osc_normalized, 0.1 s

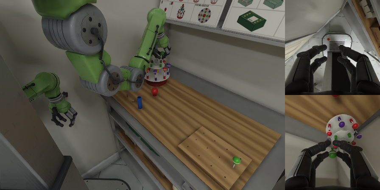R 577 -434 235, 43 -13 -89, 28 96 -1, 3, tips 18 -11 145, 18 8 144, -18 17 146, -18 -17 146. L 242 70 25, 0 0 -100, 0 -100 0, 29, tips 18 23 147, 18 -22 146, -18 -22 146, -18 23 146. Base. Camera -320 -386 619, 80 7 -60, 5 -100 -6

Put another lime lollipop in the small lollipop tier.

[0.022, 0.013, -0.035, 0.000, 0.002, 0.031, 0.95, 0.000, 0.000, 0.000, 0.000, 0.000, 0.000, 0.000, 0.000, 0.000, 0.000, 0.000, 0.000, 0.000, 0.000, 0.000, 0.000, 0.000, 0.000, 0.54, 0.000, 0.000, 0.000, 0.000, 0.000, 0.000, 0.000, 0.000, 0.000, 0.000, 0.000, 0.000, 0.000, 0.000, 0.000]
